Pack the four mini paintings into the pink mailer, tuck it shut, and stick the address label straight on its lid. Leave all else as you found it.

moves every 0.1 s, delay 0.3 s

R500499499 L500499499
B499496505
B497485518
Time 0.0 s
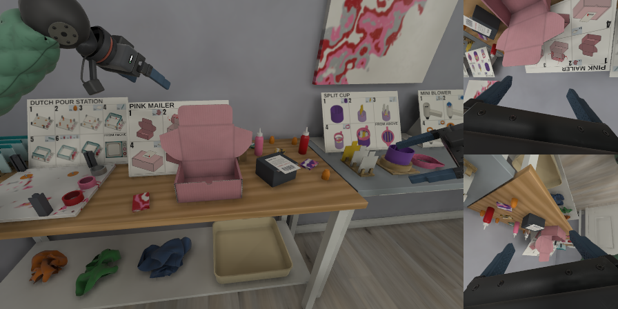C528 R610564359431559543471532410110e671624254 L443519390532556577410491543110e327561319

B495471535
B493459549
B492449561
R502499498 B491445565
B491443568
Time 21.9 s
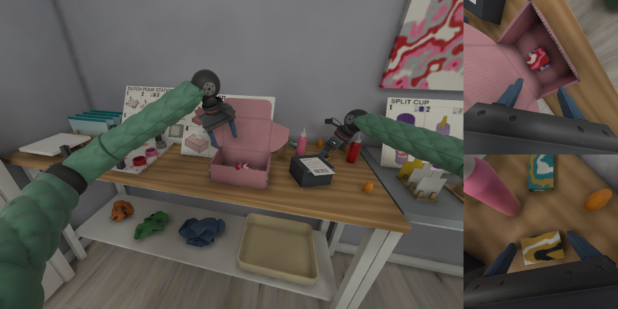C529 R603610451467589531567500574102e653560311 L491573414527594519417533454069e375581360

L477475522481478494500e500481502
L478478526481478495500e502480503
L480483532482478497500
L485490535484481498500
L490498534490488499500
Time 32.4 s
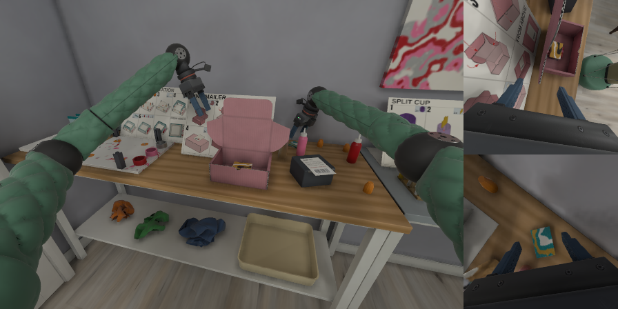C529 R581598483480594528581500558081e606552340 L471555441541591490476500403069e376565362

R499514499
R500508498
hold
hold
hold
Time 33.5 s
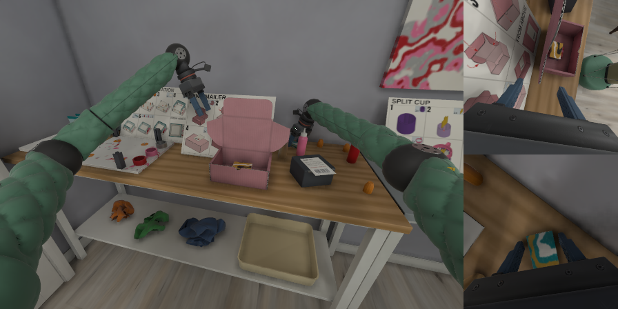C529 R579610484480594528581500558058e603559341 L471555441541591490476500403069e376565362

R501490497500501500490
R502476495e482491506 Le507502504
R503460493500502500500e485482505
R504444492500505500500e486476504
R503437490500507500500e488474503
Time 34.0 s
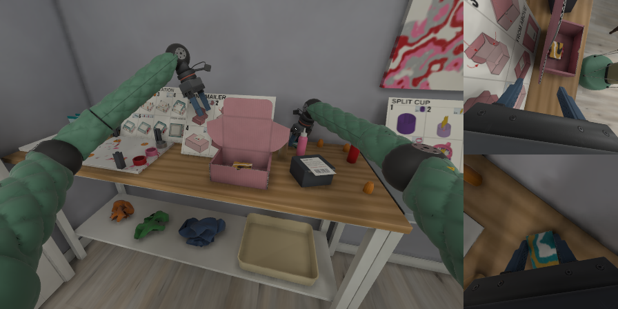C529 R580609484481594528582500558050e603558341 L471555441541591490476500403069e376565361

R501436486499508500500e491472500
R497442479499509500500
R494444470499510500500
R491450461499510500500
R488458455499509500500e525480483
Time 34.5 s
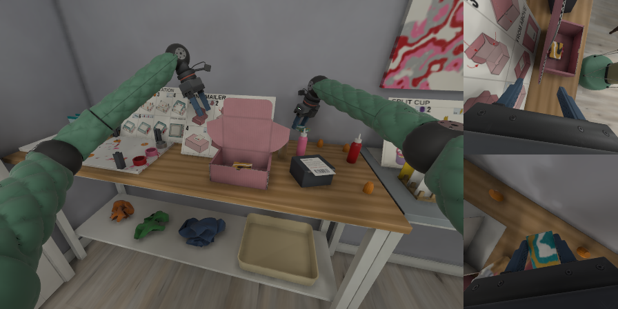C529 R581583481484594529587500550050e608542338 L471555441541591490476500403069e376565362

R484465449499509500500e526481481
R481471446499509500500e525484480
R479479444499509500500e523488481
R477484443499509501500e520489483
R475489443499509501500e517492485
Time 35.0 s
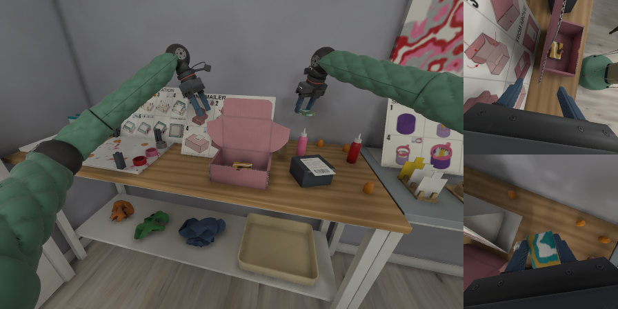C529 R575558460490595531594499533050e627528326 L471555441541591490476500403069e376565362

R472492442499510501500e513492487
R468498443499510500500e508494491
R466503447499509500500e503494495
R462508450499509500500
R460513455499509501500
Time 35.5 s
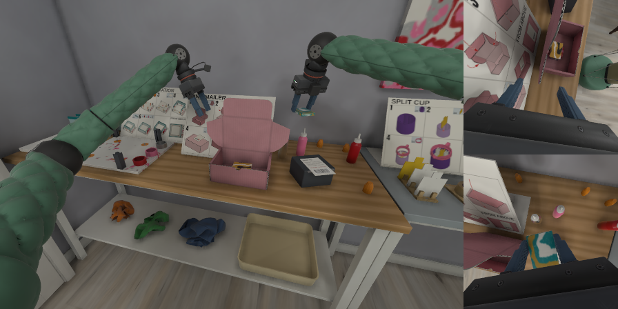C529 R562551431496595532599499516050e641519313 L471555441541591490476500403069e376565362

R455521463500510501500
R452527475500510500500e476502521
R451533489500509500500e467505528
R454536503501509500500e463511531
R460540514501509500500e460517533
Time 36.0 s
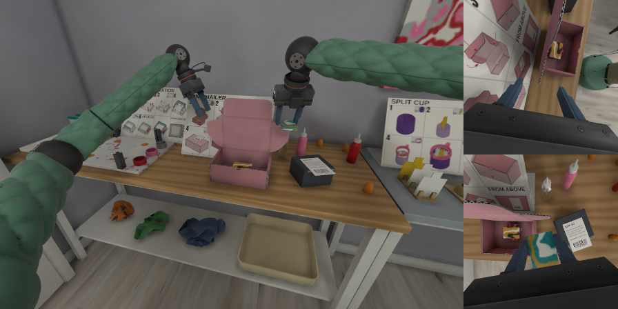C529 R542556407501594533600500498050e641516312 L471555441541591490476500403069e376565362

R464541522501509501500e459521533
R470543527501508501500e461526531
R476545529502505500500e464530528
R483542525502503500500e471531523
R490534517e480525516
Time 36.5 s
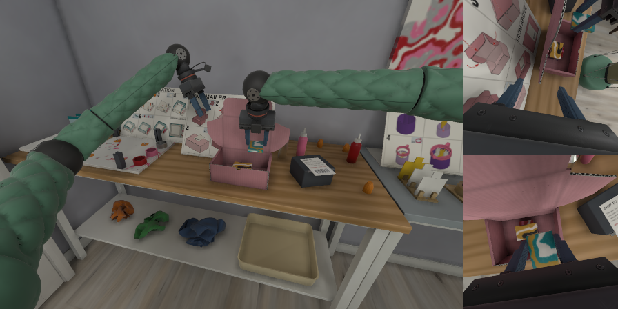C529 R518577410507594532598499480050e623519326 L471556441541591490476500403069e377565362

R496525508
R499520503
R500513502
R500506501
R500500499
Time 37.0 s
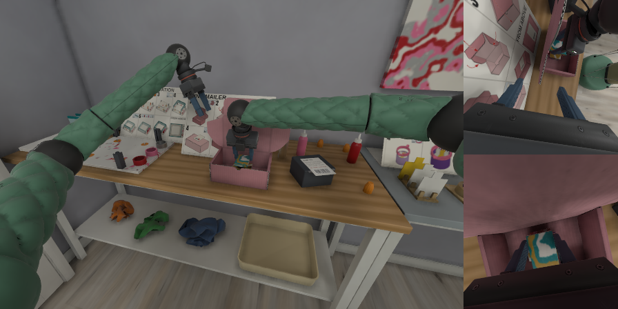C529 R510598421509594533597499475050e611530335 L471556441541591490476500403069e377565362

hold
hold
R501499499500500500519
hold
hold
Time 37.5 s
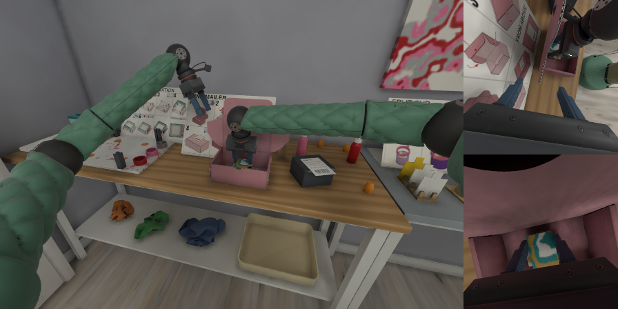C529 R509602422509594534597500475050e611532336 L471555441541591490476500403069e377565362

hold
R501493498
R503485496500499501500
R508476492499493502500
R513469487499484504500e524497488
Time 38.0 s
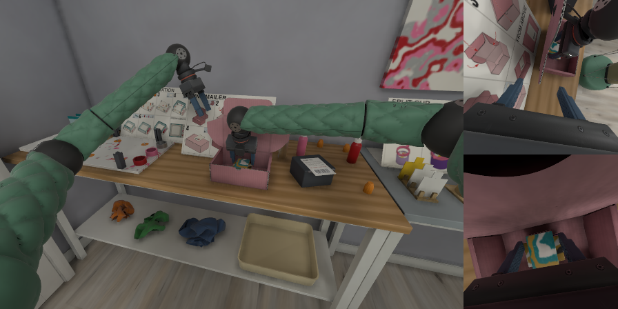C529 R510602422509594533597499475069e611532336 L471556441541591490476500403069e377565362

R518465483499476505500
R520463481500473506500
R521465481501472506500
R522466481502472506500
R523466482503472507500e535512478
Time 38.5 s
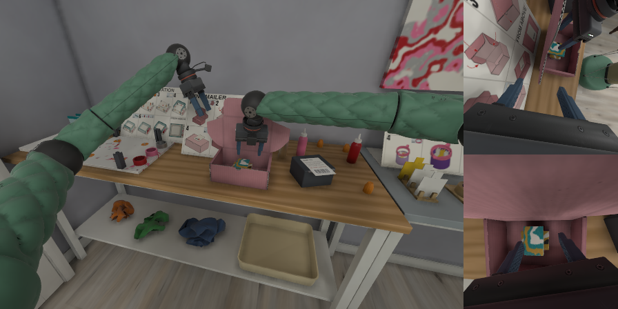C529 R516587416495594533600505502069e622529330 L471555441541591490476500403069e377565362

R526466482505472508500
R527467484506473508500
R530468486507473507500
R533470491509474507500
R535473495510474508500
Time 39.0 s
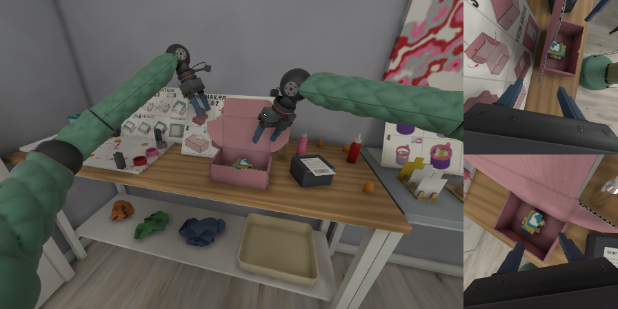C529 R528570407467590529585515551069e643533316 L471556441541591490476500403069e376565362

R537479501511475509500e519530485
R539486509513475509500e514532489
R537496517513477509500e507535496
R534506525513479508500e499537504
R525513527510485506500e493531510
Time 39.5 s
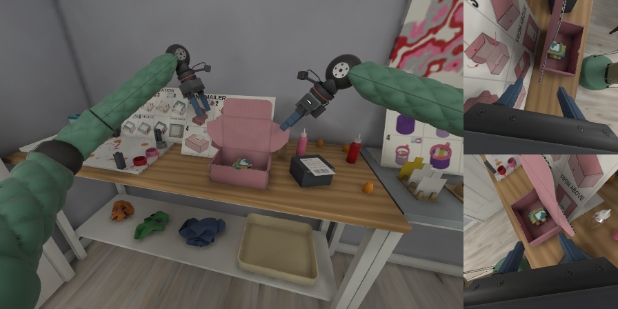C529 R545556406443579523550511586069e658545304 L471556441541591490476500403069e376566362

R515517524505493503500
R506512515
R502505506
hold
hold
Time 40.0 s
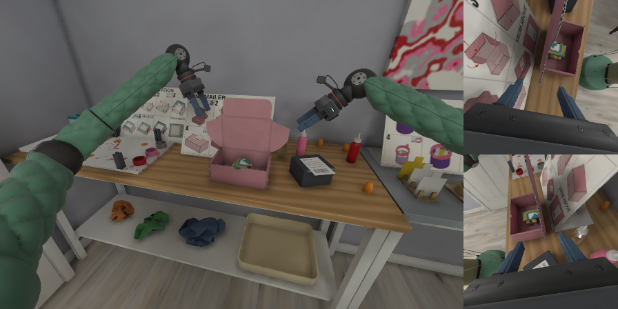C529 R558562418429569517524500597069e659559303 L471556441541591490476500403069e376565362

hold
R494505500500500500461 L504506498500500500461
R487511501 L507514496
R483514502 L509518496
R484512503 L509517497
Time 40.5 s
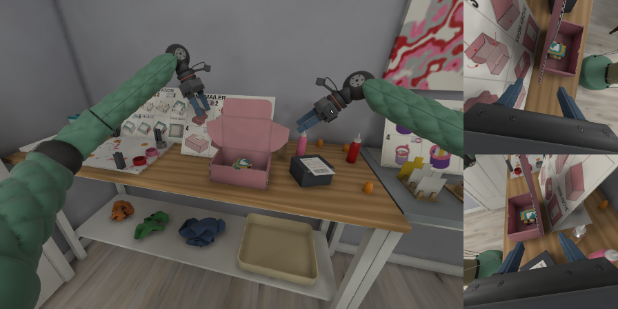C529 R559563419430569518524500597069e659560304 L471556441541591490476500403069e376565362

R485512502e490507510 L509517496e505508502
R485513502 L509517496
R487512502 L508514496
R489511502 L508513497
R494505501 L505507498
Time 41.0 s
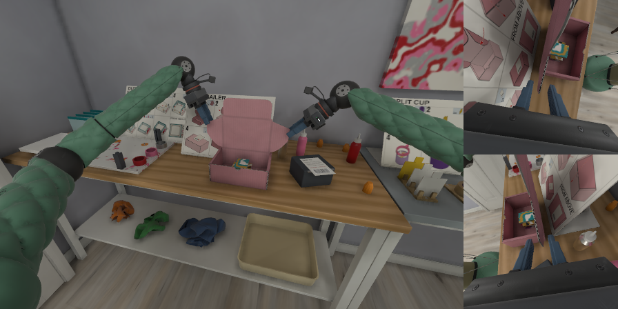C529 R550571421430569517524500597030e656563308 L475566440541591490476500403030e375570361

hold
L501498498
R501498498
R501499498500500500470 L501498499499500500470
hold
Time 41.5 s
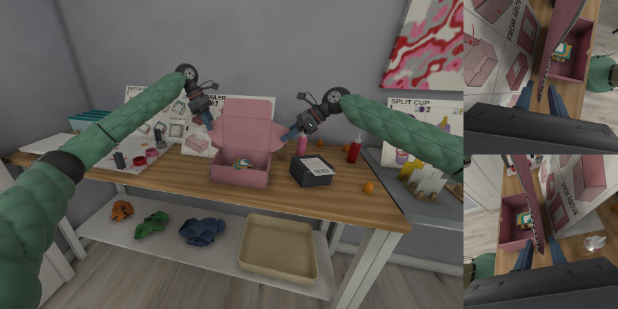C529 R546575422430569517524500597030e653565310 L478571439541591490476500403030e375573361

L500498499500500500500
R500498499
R500498498501501500500 L500498498500499500500
R500497496501507500500 L501498496500493500500
R500497493501514500500 L501497493500486500500
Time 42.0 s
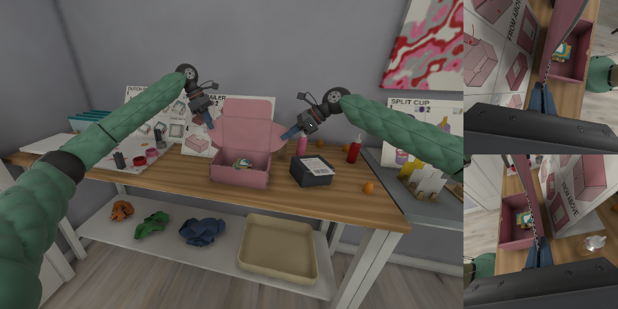C529 R546575422430569517524500597002e653565310 L478571439541590489476500403002e376573361

R499497491501518500500e510492490 L500497491500483500500
R497497491500519500500e509487491 L500498491500481500500
R497498492500519500500 L501499492500480500500e493500496
R496498493500519500500 L501499493499481501500
R496497493500520500500 L502497492500481501500
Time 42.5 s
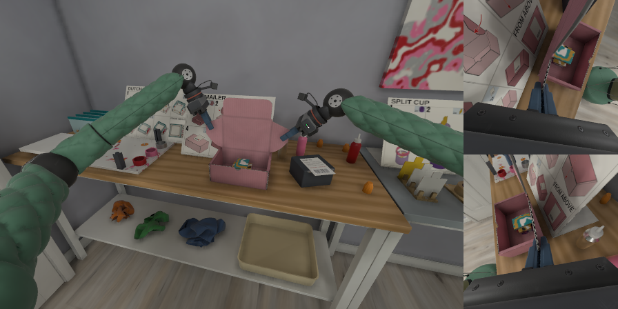C529 R545574420435569532544499590002e658562305 L477570437543590498496500400002e371573359

R496500493500519500500 L502500491500480501500
R495499494500519500500 L503499492500480501500
R495499494500519500500 L503499493499481501500
R494498494500519500500 L504499493499482501500
R494498495500519500500 L504499492500481501500
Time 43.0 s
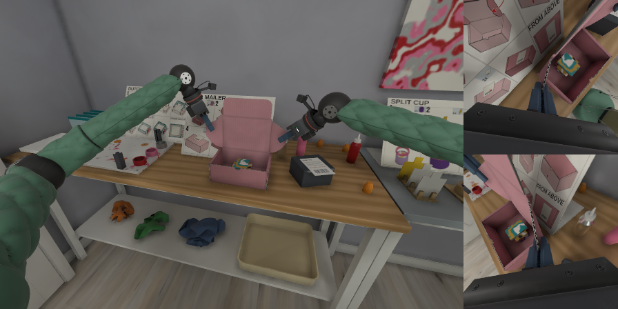C529 R543574417450569553573500569002e661553301 L478571433541590514532500405002e365573355

R493498496501519500500 L504498493500481500500
R493499496501519500500 L505498493500481500500
R493499496500519500500 L505499493499481500500
R493499497500519500500 L506499494499481500500
R493499498500519500500 L506498494500481501500
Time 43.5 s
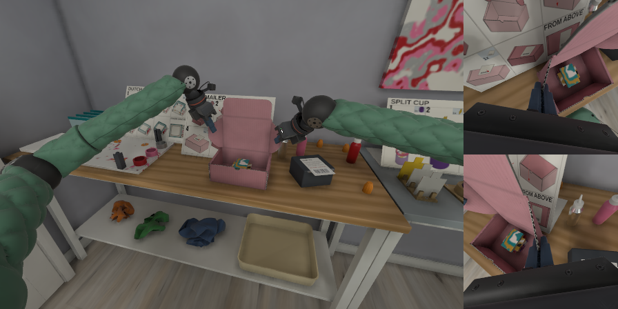C529 R539574414472568567592500539002e658548304 L480571430533590527563500423002e364572354

R493499498500519500500e477496521 L507498494500481501500e512496508
R493498498500519500500e475495522 L508498495500481500500
R493498499500519500500e474496522 L507498495500482500500
R493499500500519500500e473497522 L507498496500482500500
R493500500501518500500e473498521 L507499496501482500500
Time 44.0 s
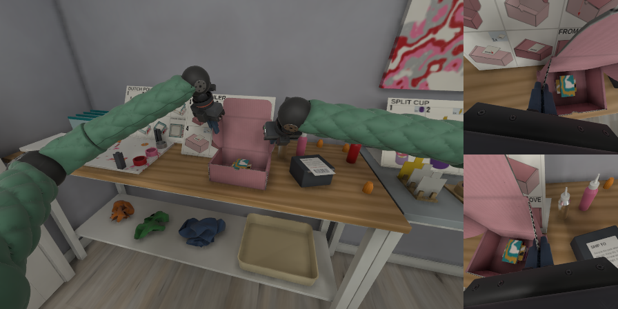C529 R536574413497569573600500504002e649545313 L483571428521591536587500450002e367570356

R494501496506513499500 L505500493506487498500
R496503492512507497500 L502503489511494496500
R497506489516503496500 L499506486515498496500
R497508489518501496500 L498507486518499496500
R498510490518500495500e498513503 L498509487518500495500
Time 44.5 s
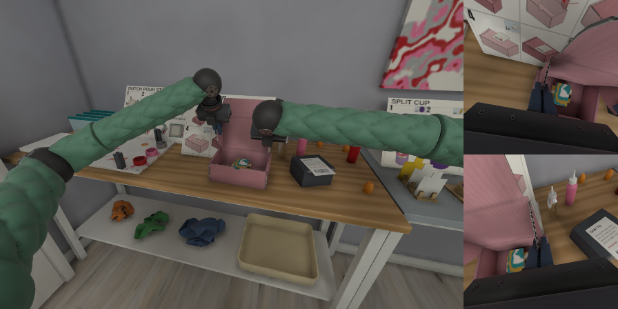C529 R532575413520564575597500474002e637542322 L485571425511588546597500477002e371569359

R499511491518500495500e498512503 L499510489518500495500
R499511491518500495500e497515504 L499511490519500495500
R499512492519500495500e495515505 L499511490519500496500
R499511493517500496500e495514505 L499510491517500496500
R499511494515500496500e493515506 L499510492515500497500
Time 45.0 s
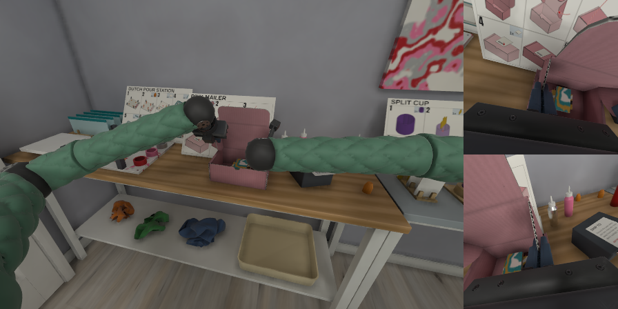C529 R531580408525534591596501473002e637546324 L484577420517567573598498478002e360576351

R499506496510500498500e494510505 L500505494510500498500
Re496505503
R501500498500500500500
hold
L501498499500500500540
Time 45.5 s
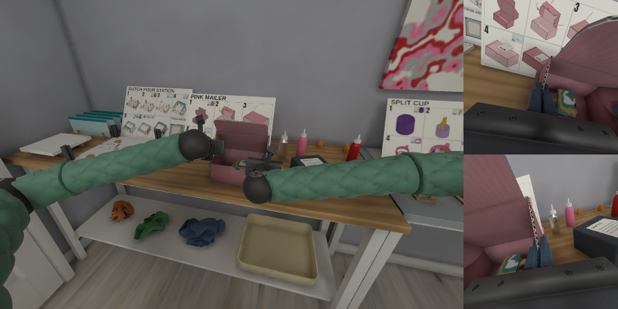C529 R530585406526509596596502474002e635551325 L483582416520545587598498478002e353584343

L501499499500500500540
L500499499500500500540
L501498499500500500540
L501498499500500500540
L501498499500500500538
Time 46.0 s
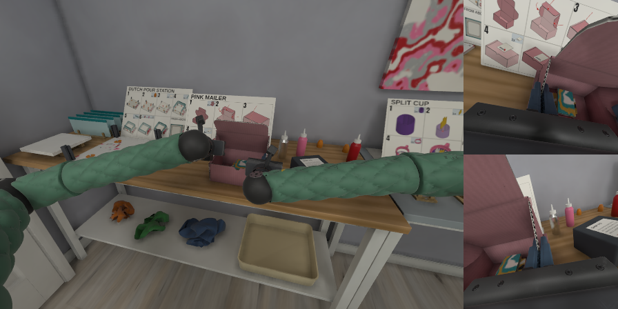C529 R530585406526508596596502474002e635551326 L483582416521545587598498478015e353584343

hold
hold
L500497496
L496492486500501500500
L492484476499502501500
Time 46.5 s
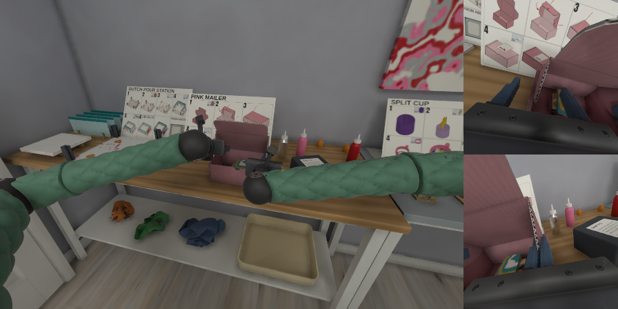C529 R530585406526508596596501474002e635551326 L483582416521545587598498478080e353584343

R500499499 L489474473498505505500
L488465474495508509500e486474493
L491465478492512514500e490470497
L493469482489517518500
L496472486488520519500
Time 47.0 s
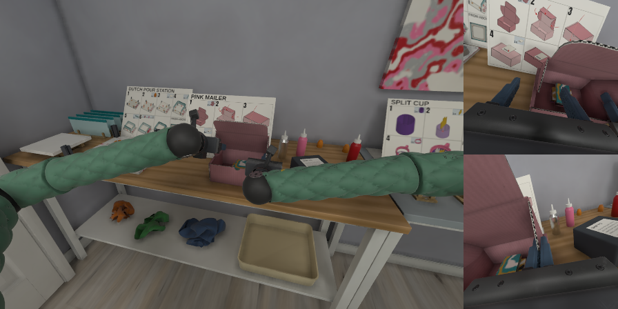C529 R530585406526509596596501474002e635551326 L480574407523548585596502473080e348580340

L498470487488521518500
L501469488488522517500
L505469490488524516500
L511471495489525515500
L517474500489525514500
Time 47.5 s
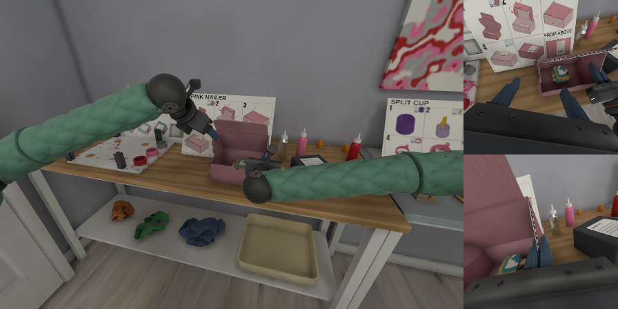C529 R530585406526509596596501474002e635551326 L477558399529571564578521441080e346564340

L523482505489525512500
L526487509489527510500
L527494511490527508500e538495526
L527497512490527506500
L527501513490528505500
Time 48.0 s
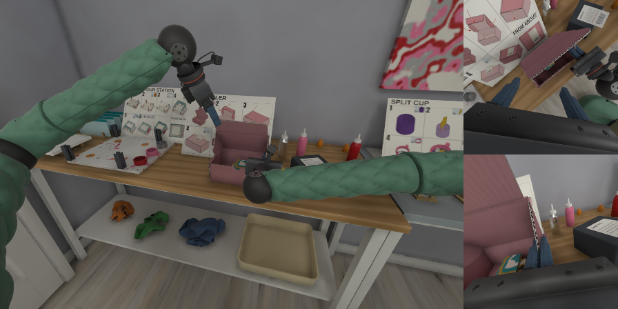C529 R530585406526509596596501474002e635551326 L484546399531589532536520409080e358555351

L527503513490527503500
L529505516491522502500
L530507517494516501500
L526510514497509500500
L521512509
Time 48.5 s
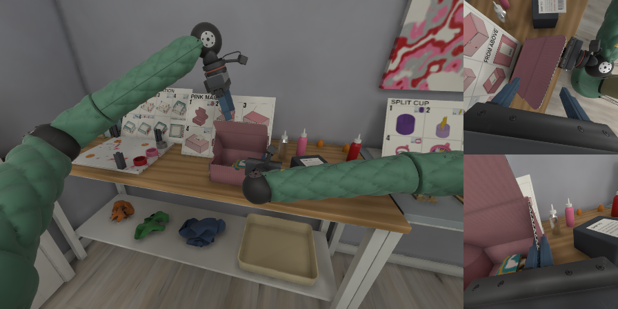C529 R530585406526509596596501474002e635551326 L499547407531595498485503401080e378554364

L510515497
L503523488e493514498
L498526486
L498527489
L500530495
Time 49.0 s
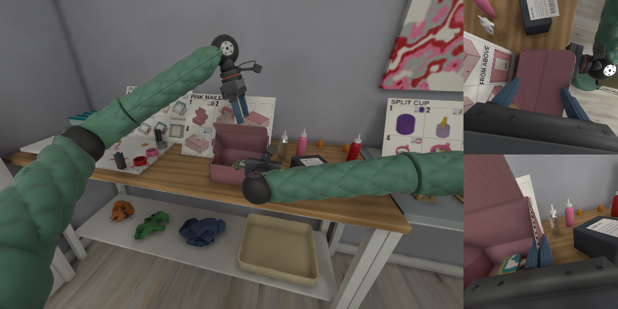C529 R530585406526508596596501473002e634551326 L508554411529595489473497404080e391557369

L501530501
L503528507500499500500
L504524511497499501500
L504520512493500502500
L504516510489500503500e518505507
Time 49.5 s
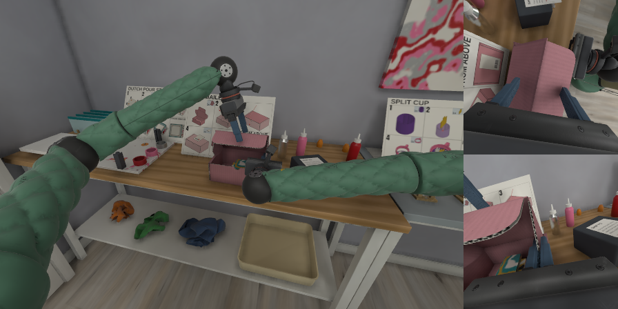C529 R530585406526508596596501474002e635551326 L508568408529595489474497404081e386564367

L503513508487500504500e519504507
L502510506488499504500e520506507
L501506503493499502500
hold
hold
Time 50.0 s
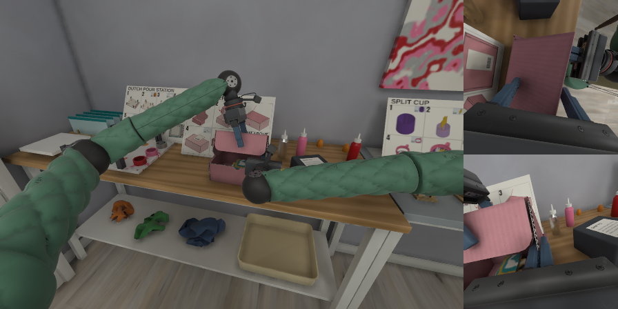C529 R530585406526509596596501473002e635551326 L509577414525593472474478406081e392568369

hold
R500499498500500501514
L501499499501500500497
L501499499501500500496
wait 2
R501498499
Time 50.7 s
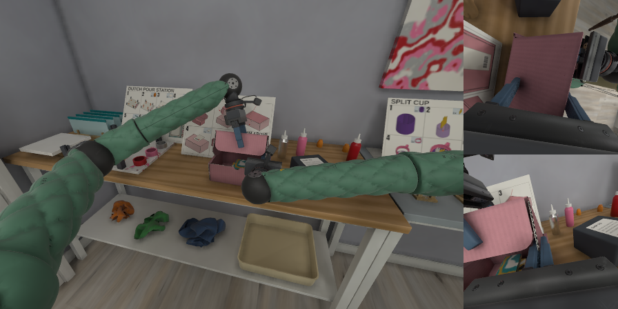C529 R530585406527508596596501473004e634551326 L509579414524592468475474407080e394569370

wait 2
R499498492 L500499499500499500503
R496498480
R492498469e498503502
R491498462e496501503
R497497462498499496500 L501501497503500500497
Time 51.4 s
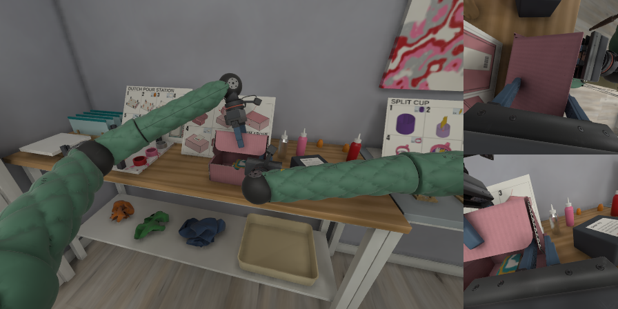C529 R530585405526509596596502473016e635551325 L509579414524592469475475407078e394569370

R510498470494496488500 L500504494507499499500
R520498479491494482500e522476481 L499506492510499498500
R524499485490493479500e522469478 L499507491511499498500
R524499489490493477500e522468477 L498508491512500498500
R524499491490492477500e522469475 L499509492512500497500
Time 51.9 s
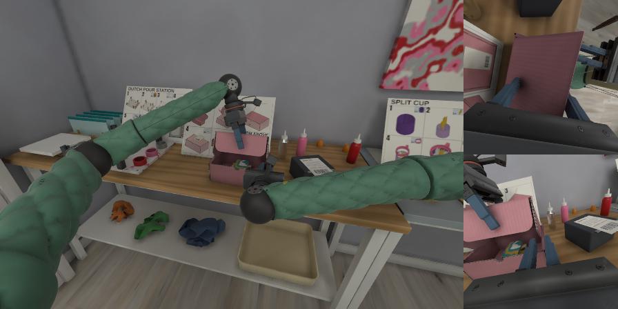C529 R528585388524511596597493476016e636549324 L509580414525593473475479405080e392570369

R524500492490491477500e521470473 L499510493511500497500
R524500494491490477500e521470471 L499511493511500497500
R524500494491490477500e519472471 L499512492508500498500
R525500495491490477500e518472470 L498513492504500499500
R525500496492490477500e517474470 L499511493
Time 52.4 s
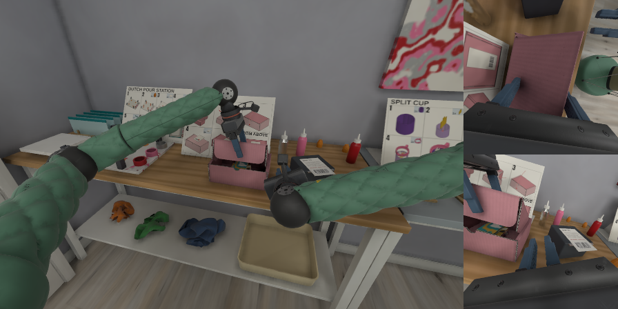C529 R541585382516519597587451495016e648531311 L508584411530595495476502403080e383572365

R525500497492489477500e514475470
R525500498493488477500e519483468
R525500498493488478500e524501468 L500503498498500501500
R525501499494488478500e528514468
R525500500494487478500e525510468
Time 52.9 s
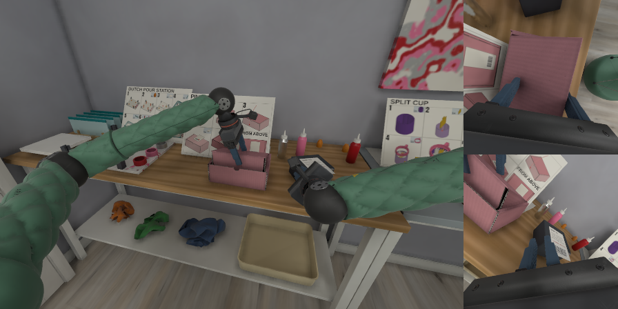C529 R553585381508528596558420519016e657515295 L507588408533594504476513404081e378574363

R524501500495486478500e522509469
R524500500496486478500e522513469
R526500499497488482500e520515470
R527499498498493490500e518515472
R521499497e513514480
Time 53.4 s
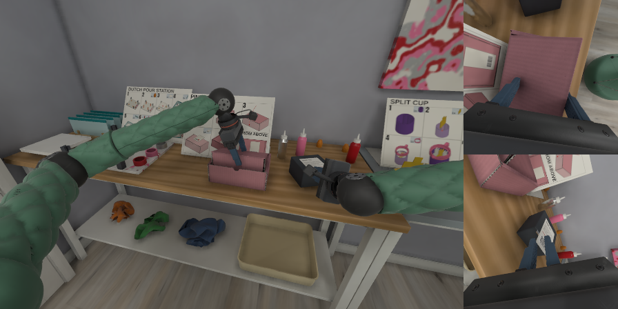C529 R566586381499537593515408537016e670517277 L507588408532595504475513404081e377574363

R509499498e506510493
Re500504502
R499499500
hold
hold
